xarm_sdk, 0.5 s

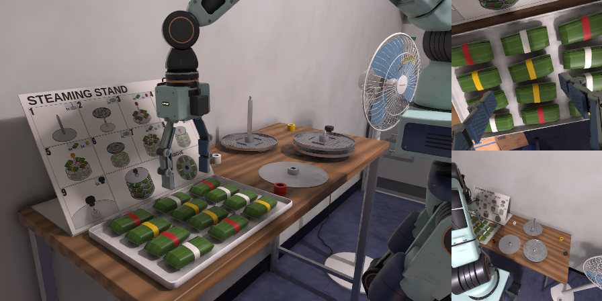R 452 401 108, -2 0 -100, -5 -100 1, 98. Base. Camera 11 917 379, 53 -79 -31, -83 -56 1
arm.set_servo_cartesian([451.5, 400.8, 108.4, 179.7, 1.3, -2.7])
arm.set_gripper_position(605)
base.move(0.0, 0.0, 0.0)

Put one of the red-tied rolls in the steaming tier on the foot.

arm.set_servo_cartesian([421.9, 497.8, 67.0, 179.8, -0.1, -5.9])
